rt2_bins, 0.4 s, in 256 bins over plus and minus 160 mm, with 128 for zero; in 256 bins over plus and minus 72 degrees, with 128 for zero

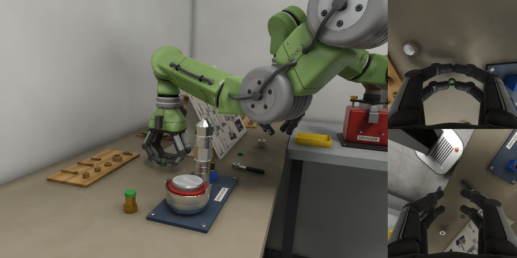R 261 -67 120, 0 0 -100, 71 71 0, 31, tips 18 -23 146, 18 24 147, -18 24 147, -18 -24 147. L 482 111 18, 0 0 -100, -99 -15 0, 0, tips 19 8 131, 18 -5 130, -18 -13 130, -18 12 130. Base. Camera -9 682 287, 57 -79 -22, -81 -59 3

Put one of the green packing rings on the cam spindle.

0 128 128 128 128 128 128 192 128 128 128 128 128 128 128 128 128 128 128 128 125 128 133 128 128 128 255 128 128 128 128 128 128 128 129 127 128 127 127 128 128 128
